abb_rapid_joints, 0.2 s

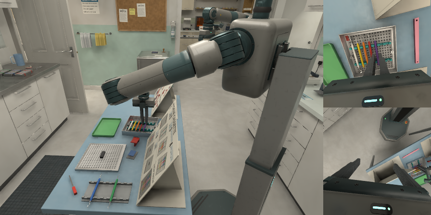R joints 103 59 -86 131 -75 97 -107, 441 -281 405, 0 0 -100, 0 100 0, 128. L joints 62 39 -90 102 -116 78 11, 546 196 49, 0 0 -100, -82 -58 0, 13. Torso joints 924. Base. Camera -211 884 682, 59 -66 -46, -74 -67 1
T_ROB_R: MoveAbsJ [102.9,59.2,-85.8,131.5,-74.9,96.9,-106.6], vmax, fine, tool0;
T_ROB_R: g_MoveTo 128.0;
T_ROB_L: MoveAbsJ [62.0,39.0,-89.8,102.4,-115.6,77.9,11.2], vmax, fine, tool0;
T_ROB_L: g_MoveTo 13.0;
Set_torso [923.7];
Set_base [0.0,0.0,0.0];

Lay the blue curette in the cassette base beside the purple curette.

T_ROB_R: MoveAbsJ [102.9,59.2,-85.8,131.5,-74.9,96.9,-106.4], vmax, fine, tool0;
T_ROB_L: MoveAbsJ [63.8,45.7,-88.6,109.0,-113.3,79.7,10.8], vmax, fine, tool0;
T_ROB_L: g_MoveTo 18.0;
Set_base [0.0,-0.1,0.0];
